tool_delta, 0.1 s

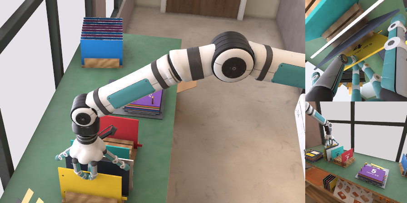R -141 929 825, 1 100 0, -14 0 -99, 2, tips 0 -9 146, 109 -36 132, 6 7 147, -6 7 147, -110 -36 132. Base. Camera 1076, 4 61 79, 100 -6 0

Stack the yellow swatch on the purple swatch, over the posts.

R500499496500500500509t500522484i493502506m487482484r514482484l508502506 B500500500
